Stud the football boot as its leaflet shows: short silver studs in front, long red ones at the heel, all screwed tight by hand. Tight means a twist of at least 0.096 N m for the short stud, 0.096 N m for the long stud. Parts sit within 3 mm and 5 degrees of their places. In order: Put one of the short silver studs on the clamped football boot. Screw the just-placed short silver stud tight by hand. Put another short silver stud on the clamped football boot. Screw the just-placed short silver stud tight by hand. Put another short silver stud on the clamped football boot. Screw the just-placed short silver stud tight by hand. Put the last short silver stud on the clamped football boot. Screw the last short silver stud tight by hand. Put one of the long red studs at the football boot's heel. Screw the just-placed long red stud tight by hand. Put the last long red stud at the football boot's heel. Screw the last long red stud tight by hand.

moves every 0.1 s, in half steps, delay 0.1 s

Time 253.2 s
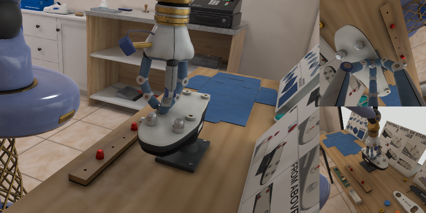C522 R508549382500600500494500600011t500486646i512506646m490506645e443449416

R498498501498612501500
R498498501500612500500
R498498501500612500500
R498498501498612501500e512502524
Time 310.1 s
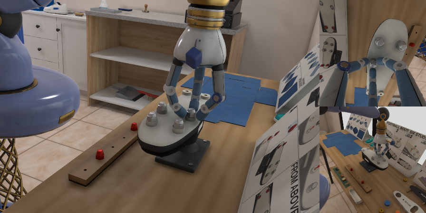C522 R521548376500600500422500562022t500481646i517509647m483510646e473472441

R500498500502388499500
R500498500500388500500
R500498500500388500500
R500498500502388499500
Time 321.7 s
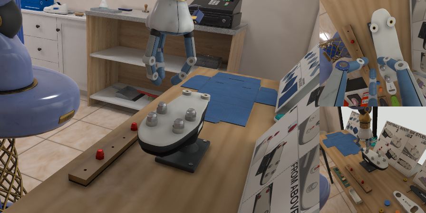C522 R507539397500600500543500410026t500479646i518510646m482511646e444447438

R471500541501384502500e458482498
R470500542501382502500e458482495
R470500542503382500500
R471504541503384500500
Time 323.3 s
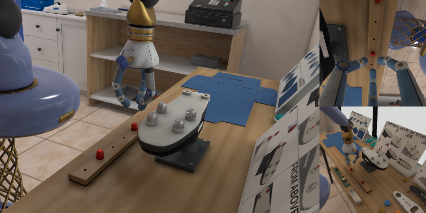C522 R493564417499600500426499568026t500479646i518510646m482511646e437444433

R500532500500450500500
R500520500499486498500e510506487
hold
R499502498
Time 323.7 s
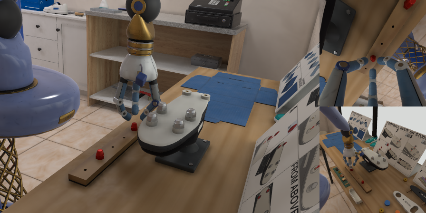C522 R493571417500600500408500539026t500479646i518510646m482511646e442446430

hold
hold
R498512501
R498526501e517510486
R498530501e521512481
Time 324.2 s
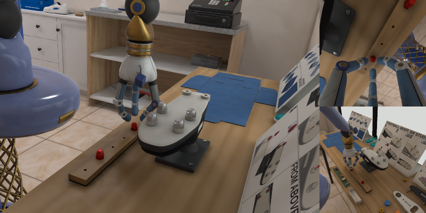C522 R493572417500600500408500540026t500479646i518510646m482511646e442447429

R500528500e519512485
R500520500e514510489
R500514500e508506491
hold
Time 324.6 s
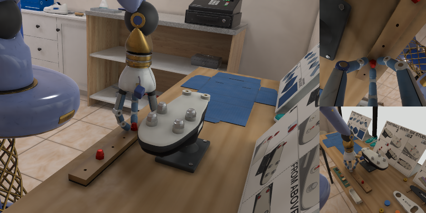C522 R493578417500600500408500540026t500479646i518510646m482511646e446449426

hold
Rt500502500i498499500m501499500
Rt500504500i496498500m503498500
Rt500504500
Rt500504500i496498500m503498500
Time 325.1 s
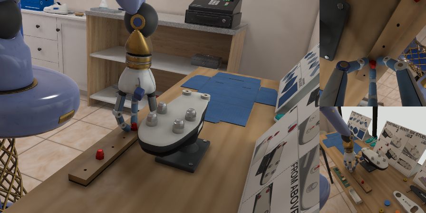C522 R493578417500600500408500540023t500481646i517509646m483510646e446449425

Rt500499500i496498501m503498501
Rt500499500m503498501
Ri496498500m504498500
Ri495497500m505498500
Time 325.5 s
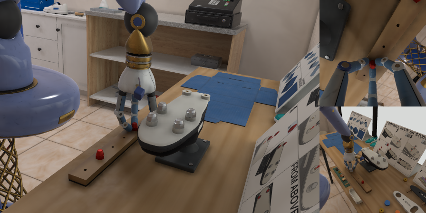C522 R493578417500600500408500540018t500481647i513507647m486508647e446449425

Rt500502499i497499499m502499499
Rt500505498i494497497m506497497
Rt500506497i492496495m508496495
Rm507497496
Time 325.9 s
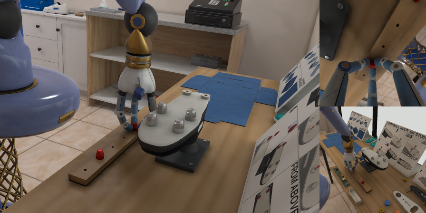C522 R493578417500600500408500540013t500484646i512506647m487506647e446449425

Rt500503499
R500492500
R500480500i493497497
R500460500500494500500e468484492
R500442500501490502500e455478495
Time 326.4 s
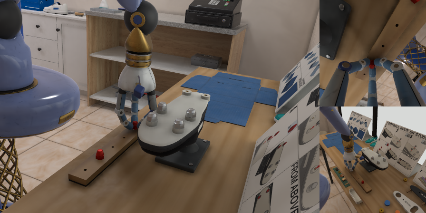C522 R493576417500600500408500540013t500484646i511506646m487506646e445448426

R502424499500488500500
R501412502500486500500
R500408500501486502500
R503408497501488502500e447482501
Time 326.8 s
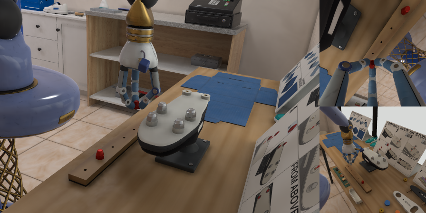C522 R493561417501600499405501532013t500484646i511506646m487506646e433443427

R513412497501488502500e459490484
R525418493501486502500e477498472
R551440487501486502500e513510459
R576464483501488502500
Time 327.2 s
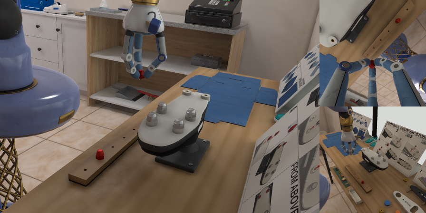C522 R495542417500600500403500522013t500484646i511506646m487506646e424441425

R589486480500488500500
R589500480500486500500
R577508484500486500500
R564512487502488499500e552536463
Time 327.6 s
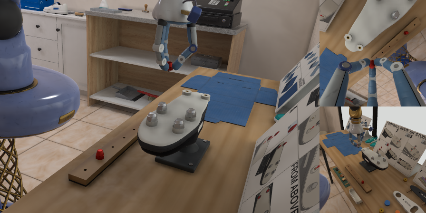C522 R513537413499600500401499513013t500484646i511506646m487506646e436447415

R539512492500492497500e532524472
R519512495
R506508501
hold
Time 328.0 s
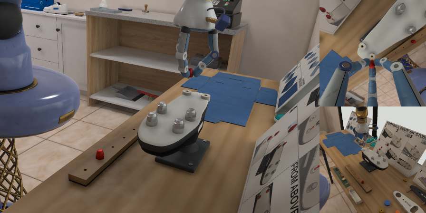C522 R522539411500600500400500507013t500484646i511506646m487506646e444452409

hold
hold
R499516498
R499530498
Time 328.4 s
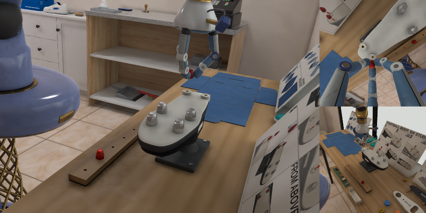C522 R522540411500600500400500507013t500484646i511506646m487506646e444452409

R500530500
R498524501e506508488
R497516500e503508485
R499510498e503508488
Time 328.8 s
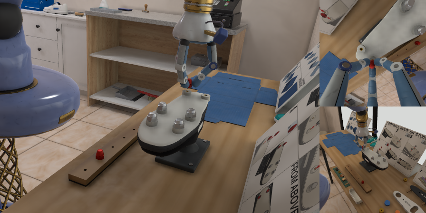C522 R522546411500600500400500507013t500484646i511506646m487506646e446454407

hold
R498502501
R501500502
hold
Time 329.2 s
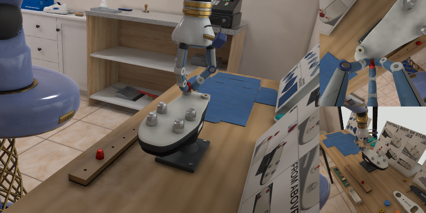C522 R522547411500600500400500507013t500484646i511506646m487506646e446455406

R502500499
R502500496500502500500
R502500499500516500500
R500500500500536500500t500503498i493497496m507498497
R500500500500568500500m507497497
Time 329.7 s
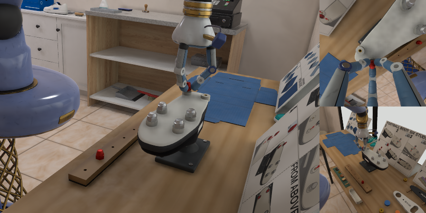C522 R522547411500600500401500511013t500485646i511506646m487507646e446455406

R500500500498596501500i492498496
R500500500498608501500t500503499m506496498
R500500500497612500500i492498497m506496497
R500500500499612498500
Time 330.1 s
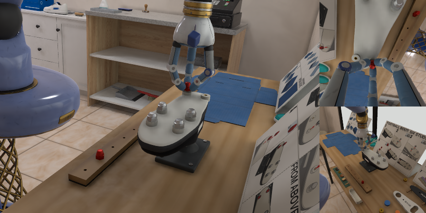C522 R522547411500600500427500568013t500485645i511506646m487508646e447453410

R500500500500612500500
R500500500498612501500
R502500499498612501500
R500500497500614500500t500502499m507495497
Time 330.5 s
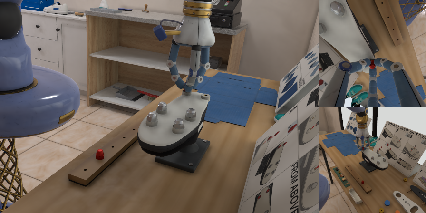C522 R522547411500600500502500600013t500486645i511506647m487508646e447452415

R500500497500612500500i492498496
R499500498498612501500m506495497
R499502498498612501500
R499502498497612500500
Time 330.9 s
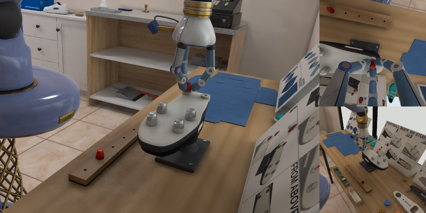C522 R522547411500600500576500565013t500486645i511507647m488508647e448451420

R499500498497612500500
R499500498500612500500
R499502498500612500500
R497500497498612501500i491498496
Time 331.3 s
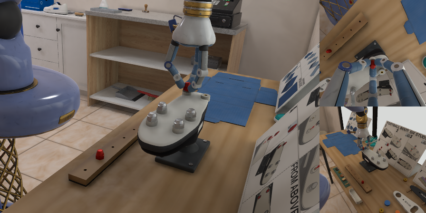C522 R522547411500600500599500488012t500486645i512507646m488508647e449451424

R497500497498612501500
R499502498500612500500
R497500500500612500500
R497500500498612501500
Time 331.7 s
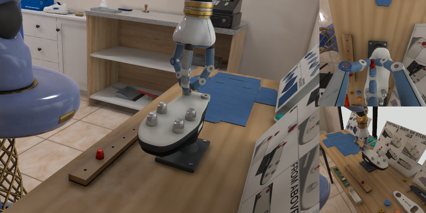C522 R522547411500600500557500418012t500486645i512507646m488507646e450451428

R497502500498612501500
R497502500498612501500
R497500500498612501500
R498500501498612501500
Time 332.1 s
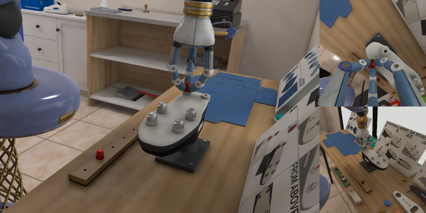C522 R522547411500600500477500403012t500485645i512507646m488507646e451451432

R498500501497612500500
R498502501497612500500
R498502501500612500500e508506529
R500500500500612500500
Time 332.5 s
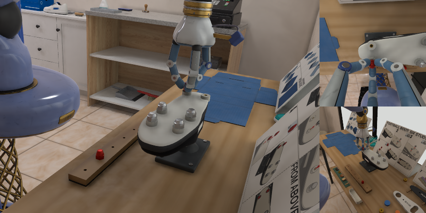C522 R522547411500600500412500452012t500485645i511507646m488507646e452452437

R501500502498608501500
R500502500498592501500
R500504500498574501500m507497497e522524559
R499504498498566501500i493497497e544558609
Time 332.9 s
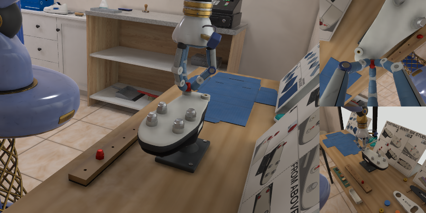C522 R522547411500600500404500527012t500485645i510507646m488507646e454453442

R503496500499550498500e542566607
R503490500499522498500i494497497
R502490499t500502500e507512518
hold
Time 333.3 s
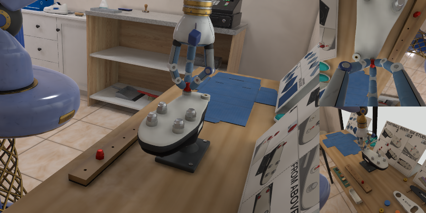C522 R522546411500600500419500559010t500486645i510507646m489507646e460463460

Ri495496497
Rm504496497
Ri496496497
Ri498498499m502498499
Rt500500499i500501500m500501500
Rt500499500i501501500m499501500
Rt500498500i501501500m499501500
Rt500497501i502501500m498501500
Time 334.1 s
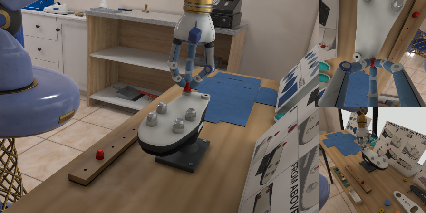C522 R522545411500600500419500559011t500486645i510508646m489508646e461464461

Rt500496500i503501500m497501500
Rt500499500
Rt500499500i504501500m497501500
R500500500500476500500t500499501i504501500m497501500
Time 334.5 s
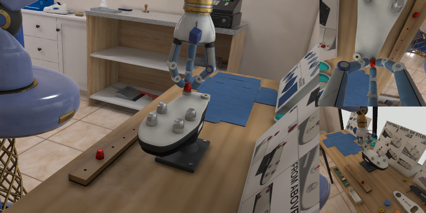C522 R522546411500600500419500559017t500483645i513509646m486509646e461464461

R500500500500430500500t500498501
R500500500500400500500i502500501m498501501
R500502500502390499500
R500502500503388500500
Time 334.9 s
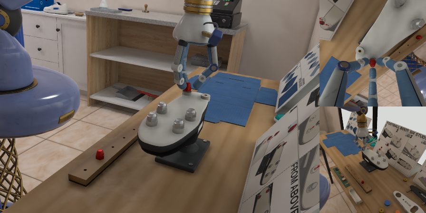C522 R522546411500600500400500509022t500481646i516510646m483510646e459461457

R499502498501388502500
R500502500500388500500e488486476
R500500500502388499500
R500500500502388499500
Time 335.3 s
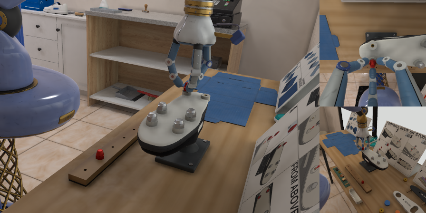C522 R522546411500600500427499431023t500481646i517510647m483510647e457457451

R500500500502388499500
R498502501502386499500
R500502500502388499500
R500502500501388502500
